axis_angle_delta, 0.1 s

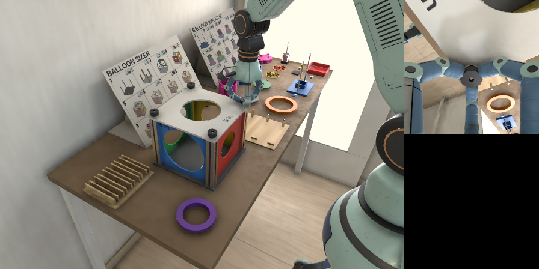R 406 -208 197, 0 0 -100, 53 -85 1, 22, tips 0 -19 132, 17 8 132, -16 10 132. Base. Camera 101 562 690, 41 -68 -60, -86 -51 0

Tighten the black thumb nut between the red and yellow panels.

position: 0.0 0.0 0.1; rotation: 0.02 -0.03 -1.00 14.0; gripper: 0.7; thumb: 0.0 0.6 -0.4; index: -1.1 -0.5 -0.6; middle: 0.9 -0.7 -0.6
base: 0.0 0.0 0.0
